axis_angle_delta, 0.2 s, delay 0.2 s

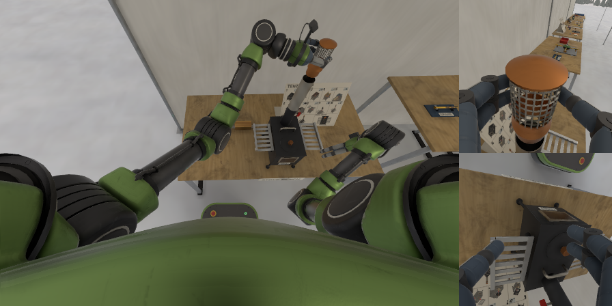R 395 -482 304, 10 38 -92, -31 89 34, 76, tips 0 -47 145, 12 46 147, -12 46 147. L 635 -333 616, 35 -90 -25, -93 -36 0, 46, tips 0 31 144, 12 -31 146, -12 -33 146. Base. Head 0 66. Camera 94 -4 969, 41 0 -91, 0 -100 0

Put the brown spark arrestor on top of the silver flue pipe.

right position: 0.0 0.1 0.0; gripper: 7.7; thumb: 0.0 0.0 0.0; index: 0.0 0.0 0.0; middle: 0.0 0.1 0.0
left position: 0.0 0.0 -1.1; rotation: -0.21 -0.29 0.93 0.2; gripper: 3.1; thumb: 0.0 -3.0 -1.1; index: 0.0 2.6 -0.8; middle: 0.0 2.7 -0.8
base: 0.0 0.0 0.0
